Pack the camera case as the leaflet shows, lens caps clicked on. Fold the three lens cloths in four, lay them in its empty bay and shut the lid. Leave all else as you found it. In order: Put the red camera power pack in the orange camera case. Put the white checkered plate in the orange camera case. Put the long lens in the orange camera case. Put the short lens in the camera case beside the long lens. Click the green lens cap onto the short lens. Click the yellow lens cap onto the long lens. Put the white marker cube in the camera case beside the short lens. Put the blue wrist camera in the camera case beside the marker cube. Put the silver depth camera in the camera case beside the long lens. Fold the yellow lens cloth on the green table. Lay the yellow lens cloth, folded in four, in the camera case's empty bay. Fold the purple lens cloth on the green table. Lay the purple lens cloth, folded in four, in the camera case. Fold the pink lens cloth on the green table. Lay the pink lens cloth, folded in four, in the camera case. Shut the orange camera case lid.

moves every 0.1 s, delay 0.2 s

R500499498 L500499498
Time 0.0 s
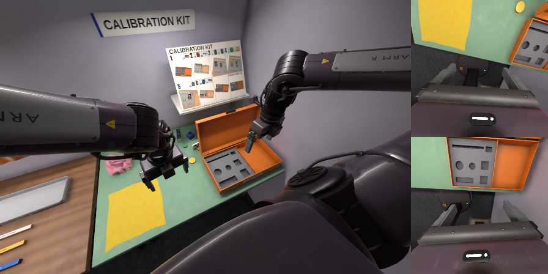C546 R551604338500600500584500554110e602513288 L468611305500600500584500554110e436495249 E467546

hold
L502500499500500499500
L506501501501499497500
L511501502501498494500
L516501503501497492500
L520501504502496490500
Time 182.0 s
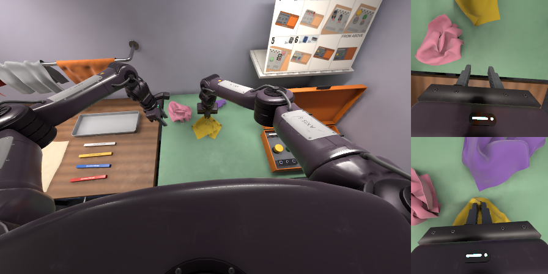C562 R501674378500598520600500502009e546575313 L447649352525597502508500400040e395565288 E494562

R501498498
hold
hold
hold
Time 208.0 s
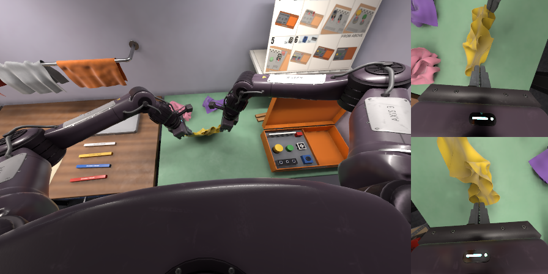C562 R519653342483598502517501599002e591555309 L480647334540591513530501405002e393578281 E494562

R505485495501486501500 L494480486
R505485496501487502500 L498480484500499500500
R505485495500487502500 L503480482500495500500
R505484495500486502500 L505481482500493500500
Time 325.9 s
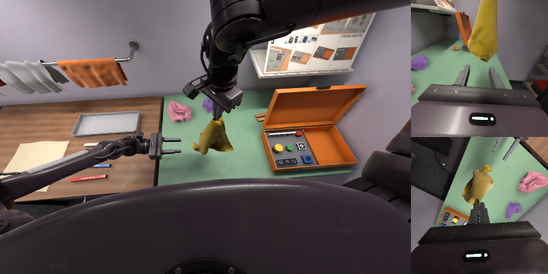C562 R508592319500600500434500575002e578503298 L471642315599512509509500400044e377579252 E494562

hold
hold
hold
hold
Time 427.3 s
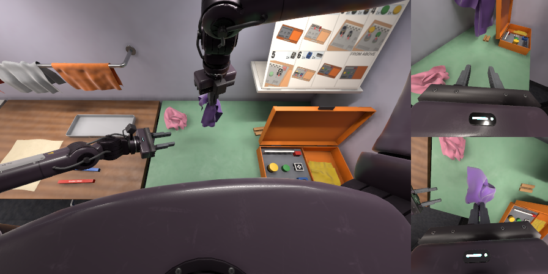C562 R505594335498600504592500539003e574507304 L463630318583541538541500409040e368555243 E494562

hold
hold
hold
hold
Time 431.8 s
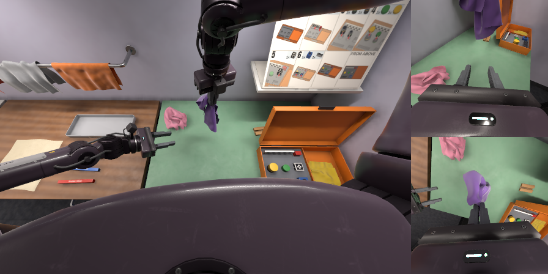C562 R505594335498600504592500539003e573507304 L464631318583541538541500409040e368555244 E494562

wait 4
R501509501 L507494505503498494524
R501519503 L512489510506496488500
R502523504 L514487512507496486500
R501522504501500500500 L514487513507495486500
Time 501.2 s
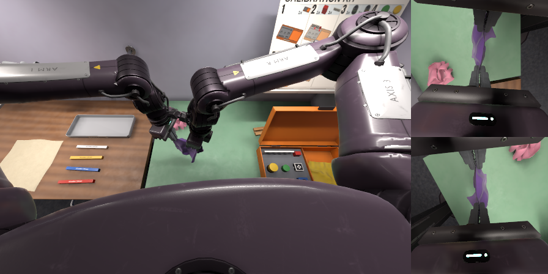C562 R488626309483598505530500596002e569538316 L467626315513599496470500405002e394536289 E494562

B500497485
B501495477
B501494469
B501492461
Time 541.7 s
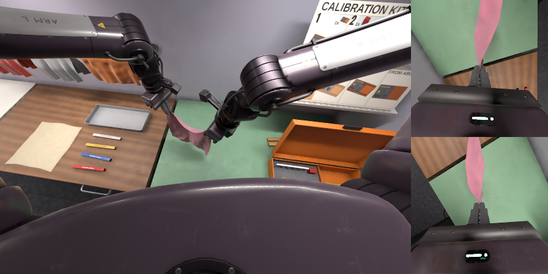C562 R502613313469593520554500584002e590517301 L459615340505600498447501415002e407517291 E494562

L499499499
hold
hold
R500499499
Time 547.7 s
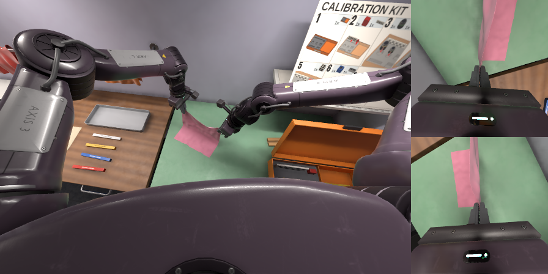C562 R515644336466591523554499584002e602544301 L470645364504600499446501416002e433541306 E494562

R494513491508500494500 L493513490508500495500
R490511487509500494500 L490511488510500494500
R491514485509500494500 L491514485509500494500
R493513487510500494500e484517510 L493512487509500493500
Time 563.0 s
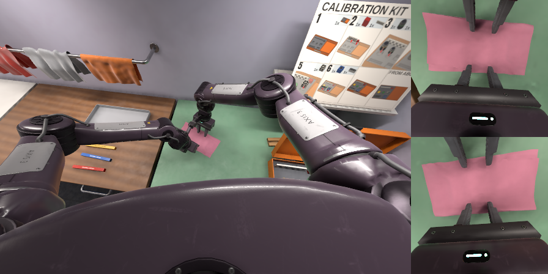C562 R493677349489598483415500553037e545567315 L481676330519594530585500447037e403576290 E494562

hold
hold
R501500499
R501501499 L501501500
R501502498 L501502500
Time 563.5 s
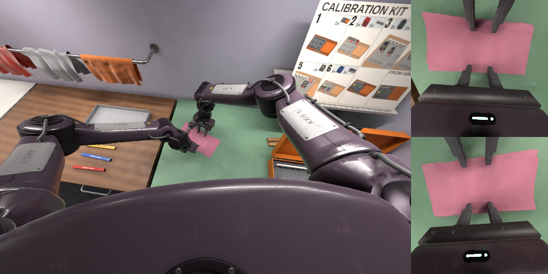C562 R493677350489598483415500553037e545567315 L481677330519594530585500447037e403576290 E494562

R500502498 L501502499
R501502498 L500502499
R501502498
R501502498500500500490 L500502499500499500490
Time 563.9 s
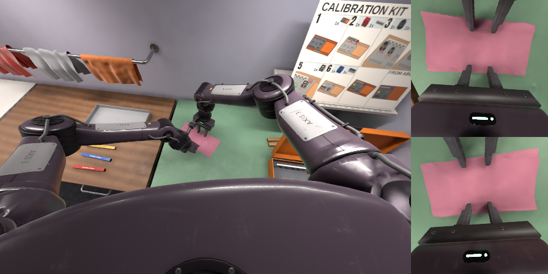C562 R493678350489598483415500553037e544568315 L481677330519594530585500447037e403576290 E494562

R501502498500500500490 L500502499500499500490
R501502498500500500490 L500502499499500500490
hold
hold
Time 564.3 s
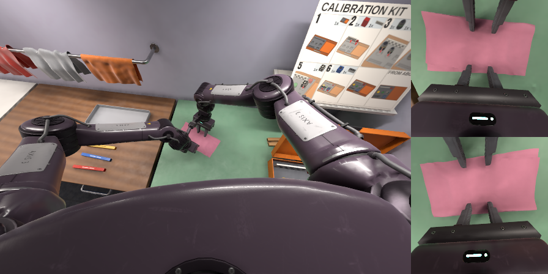C562 R493678350489598483415500553037e544568316 L481677330519593530585500447033e403577290 E494562

L500502500500500500503
hold
L500502499
R501502498500500500493 L500502499500500500490
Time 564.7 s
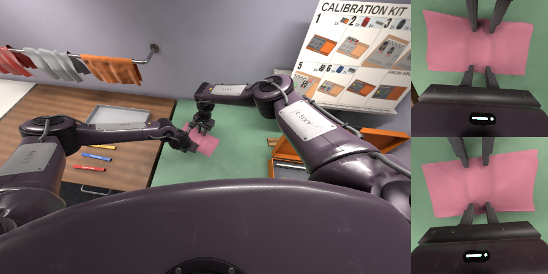C562 R493678350489598483415500553027e544568316 L481677330519594530585500447027e403577290 E494562

L500502499500500500490
L500502499500500501490
hold
hold
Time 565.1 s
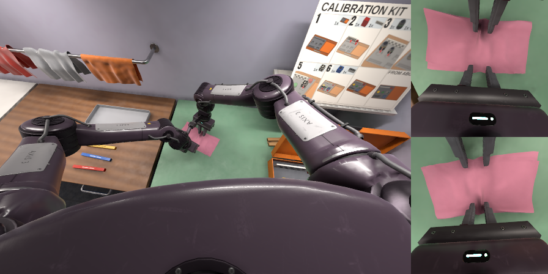C562 R493678350489598483415500553021e544568316 L481677330519593530585500447030e403577290 E494562

L499503499
R501501498500500500492 L499503499500500500493
hold
R501502499 L499502499
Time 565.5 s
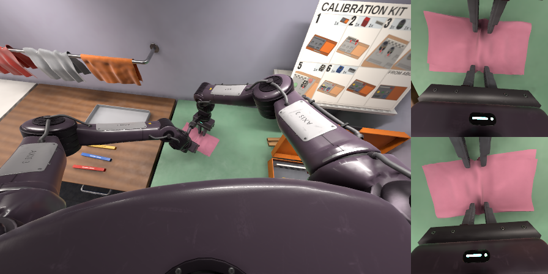C562 R493678350489598483415500553021e544568316 L481677330519594530585500447020e403577290 E494562

hold
R501502498500500500492 L500503499
hold
R502502498500500500503 L499503499499500500495
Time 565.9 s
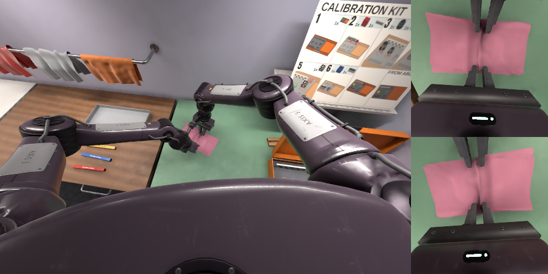C562 R493678350489598483415500553007e544568316 L481677330519593530585500447013e403577290 E494562

hold
hold
hold
R501503498499500500495 L499502498500500501495
hold
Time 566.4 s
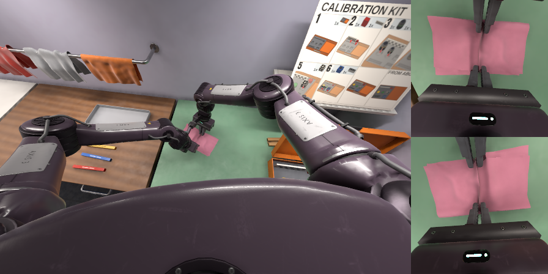C562 R493678350489598483415500553007e544568316 L481677330519594530585499447007e403577290 E494562

R502502498 L500503499
hold
hold
hold
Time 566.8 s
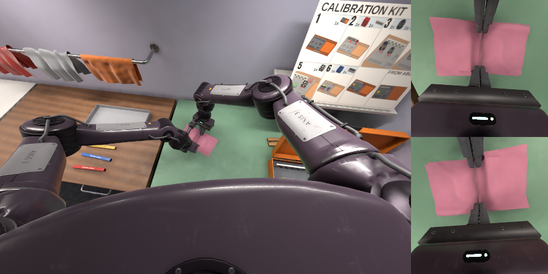C562 R493678350489598483415500553002e544568315 L481677330519594530585500447002e403577290 E494562

R502503498 L499502498
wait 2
R502493498 L499493499498500501500
R502483498 L499483499497500502500
R502477499501501500500 L500477499497500502500
R502477497 L501476498497500502500
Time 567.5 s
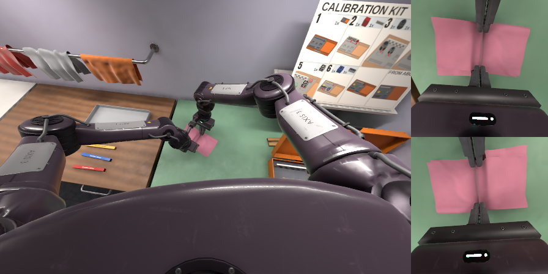C562 R493675350489598483415500553002e545567315 L481675330518594528585500447002e403576290 E494562

R502476497 L501476499497500502500
R502478498 L500479498497500502500
R501487498 L500487499
R500495499
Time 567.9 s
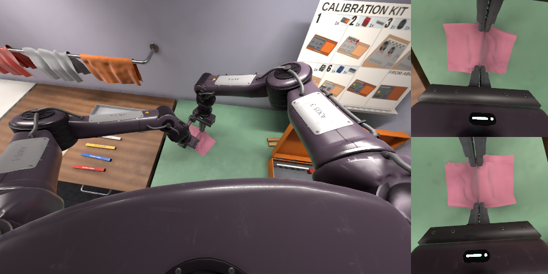C562 R494666349489598484416500554002e550561317 L481665330516596524585500447002e403572292 E494562

hold
hold
R501500498
hold
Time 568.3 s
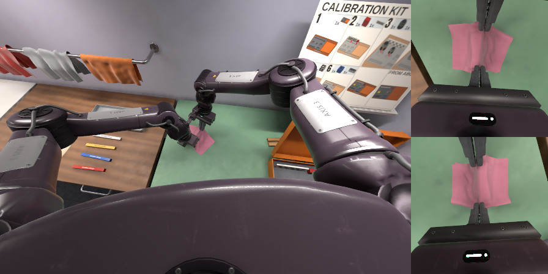C562 R493663349489598483416500554002e551559317 L481663330515596523585500447002e403571292 E494562

R501498498 L500498499
R501489499 L500489499499500501500e503492505
R500477499 L501477500498500501500
R500471499 L502472499498500502500
R501471499 L501471499498500502500
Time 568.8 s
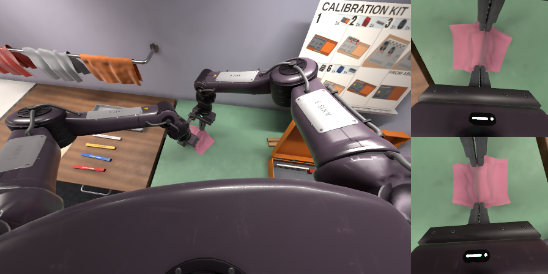C562 R494662349489598483416500554002e552558318 L480661330514596523585500447002e403569293 E494562

R500471499500499499500 L501471499498500501500
R500472498500500499500 L500473499498500501500
R499479493500505500500 L497479497499505501500
R499486488500511500500 L494487495499511501500
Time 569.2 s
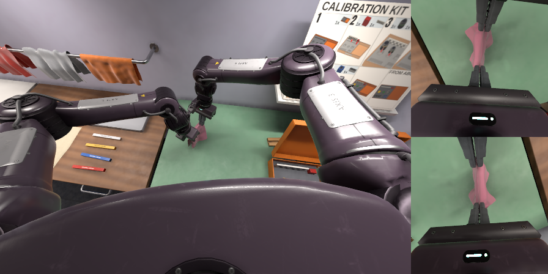C562 R493649349490598484415500553002e555551318 L481649330513597520585500447002e403563295 E494562

R500490484500514500500 L493491493499514501500
R499491483500514500500e513498499 L492491493499515501500
R499492484500514500500 L492490493499515501500
R499491485500514500500 L492491493499514501500
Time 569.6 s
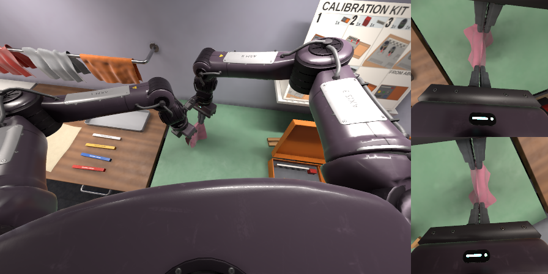C562 R493642345488598485424500565002e561549318 L478642328514598517577500436002e401560294 E494562

R500491484500514500500 L492492493500514500500
R500491484500514500500 L493491494500514500500
R499491484500514500500 L492490494499514501500e494489497
R499491484500514500500 L492491493499514501500
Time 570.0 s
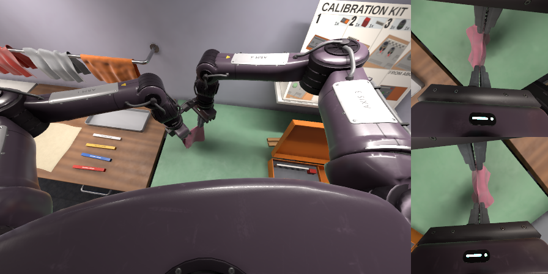C562 R492639339485598489439500579002e567549317 L475639326516598512561500420002e396557291 E494562

R499491484500515500500 L492491493499514501500
R499491484500515500500e505494499 L492491493500514501500e498497498
R498492483500514499500e502488500 L493492493500514501500e497494497
R497493482500514499500e502493501 L495493492500514501500e497489497
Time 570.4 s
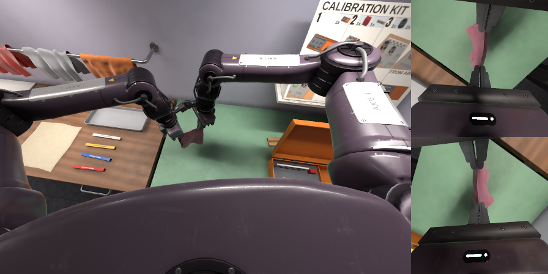C562 R492634332483598493458499591002e572549316 L471634323517598508542500409002e393552289 E494562

R496494481500514500500e501499500 L496494492500514501500e499484499
R497495480499514500500 L496494492499514501500e499487500
R497494481499514500500 L497494492500515501500e499492499
R496494481500514500500 L496494492500514501500e500490499
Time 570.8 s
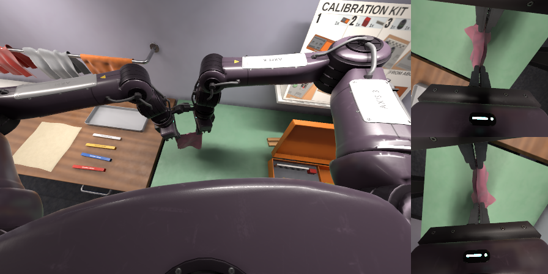C562 R490632325482598497479500598002e574547316 L469632320517598504522500402002e392548288 E494562

R496494481500514500500e495496501 L496494492500514501500e500485499
R496493481500514500500e493488501 L496493492500514501500e500487499
R497493480500514499500e492491501 L496494491500514502500e502492501
R497494480500514499500e492496502 L496494492500514502500e502494501
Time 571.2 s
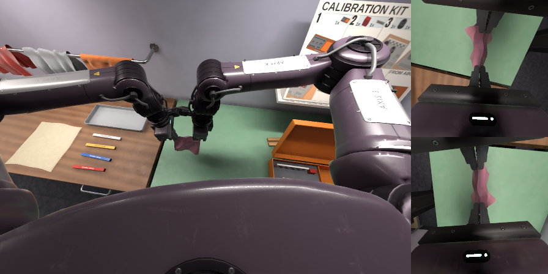C562 R488629317482598500500500600002e573546316 L467629317516599500500500400002e391543287 E494562

R496494481500514500500e490493502 L496494493500515501500e501490499
R497495482500514500500e489487501 L496494493499514501500e501484499
R499496488500509500500e492490500 L497496495500508501500e502489500
R500498495
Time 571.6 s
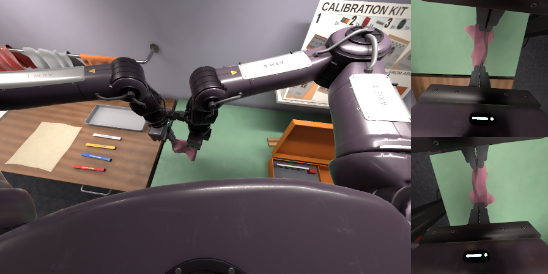C562 R486627309483598504522500598002e569542317 L465627314514599497478500402002e391539286 E494562

L501499499500501500500
hold
hold
hold
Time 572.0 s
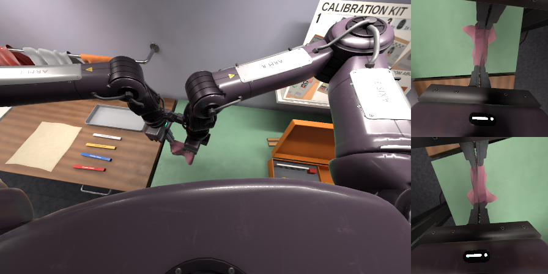C562 R486626306483598505529500596002e567540317 L464626313513599495470500404002e391536286 E494562

hold
hold
hold
hold
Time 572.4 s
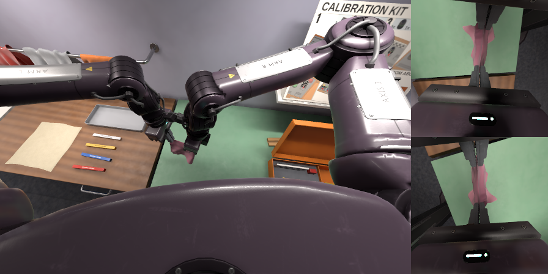C562 R486626306483598505529500596002e567540317 L464626313513599495470500405002e391536286 E494562

hold
hold
hold
hold
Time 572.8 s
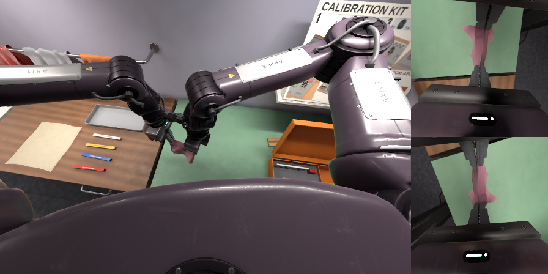C562 R486626306483598505529500596002e567540317 L464626313513599495470500405002e391536286 E494562

hold
hold
hold
hold
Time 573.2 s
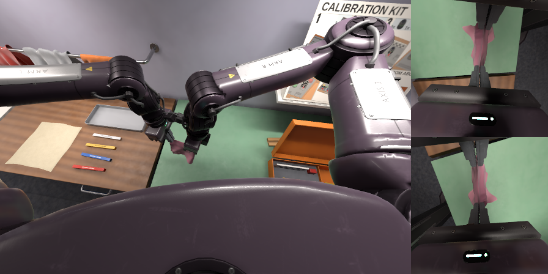C562 R486626306483598505529500596002e567540317 L464626313513599495470500405002e391536286 E494562

B500499496
B500498489
B500496481
R502499499 B500495473
B499493466
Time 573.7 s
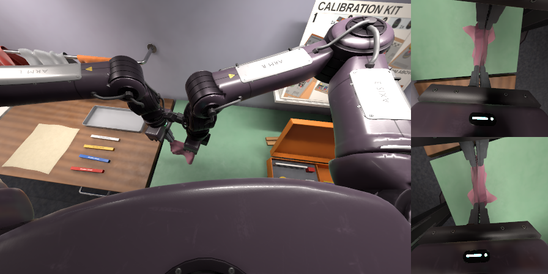C562 R486626306483598505529500596002e567540318 L464626313513599495470500405002e391536285 E494562

B499492459
B499491453
B499490447
B499488442
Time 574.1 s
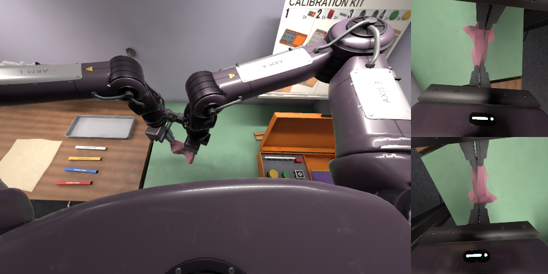C562 R486626306483598505529500596002e565540318 L464626313513599495470499405002e390536284 E494562

B499487436
B499487432
B499486428
B498485424
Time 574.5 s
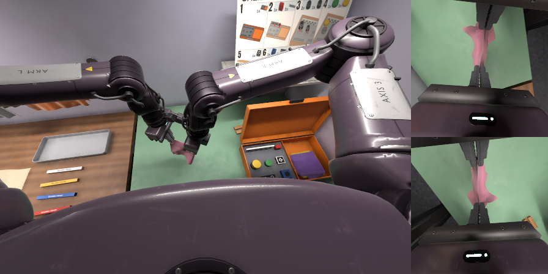C562 R486626306483598505529500596002e564540319 L464626313513599495470499405002e389536283 E494562

B498484421
B498484420
B498484418
B498484417
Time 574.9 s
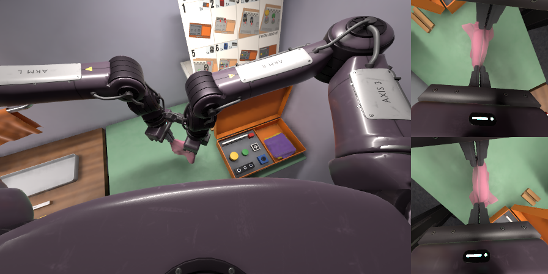C562 R486626306483598505529500596002e563540319 L464626313513599495470499405002e388536282 E494562

B498484417
B498484418
B498484419
B499485422
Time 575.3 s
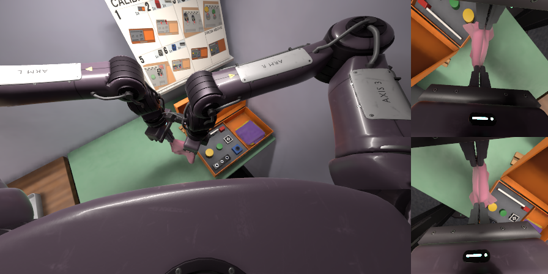C562 R486626306483598505529500596002e563540319 L464626313513599495470499405002e388536282 E494562

B499485425
B498486428
B498487432
B499488437
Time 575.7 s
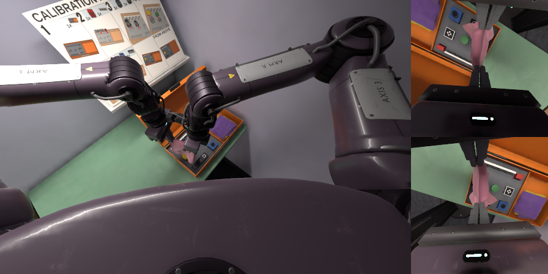C562 R486626306483598505529500596002e563540319 L464626313513599495470499405002e388536283 E494562

B499488442
B499489448
L500500499 B499491454
B500493460
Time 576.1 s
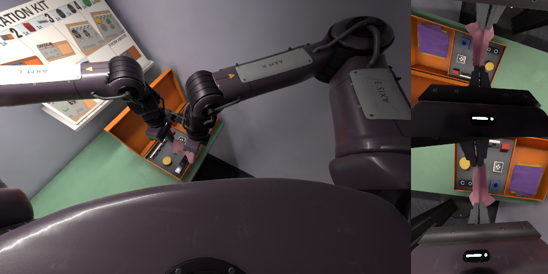C562 R486626306483598505529500596002e564540318 L464626313513599495470499405002e389536284 E494562

B500494467
B500495475
B499496482
B500498489
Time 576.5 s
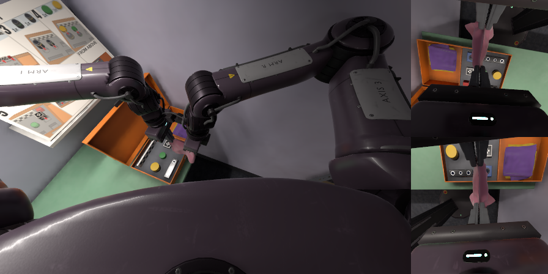C562 R486626306483598505529500596002e565540318 L464626313513599495470499405002e390536285 E494562

hold
hold
B500500500
hold
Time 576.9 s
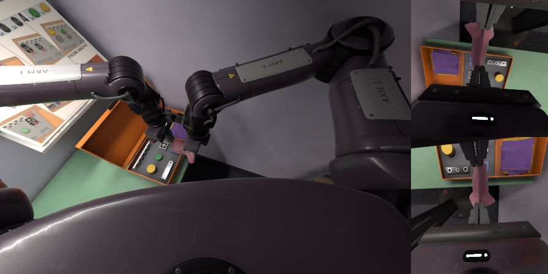C562 R486626306483598505529500596002e567540317 L464626313513599495470499405002e391536286 E494562

hold
hold
hold
hold
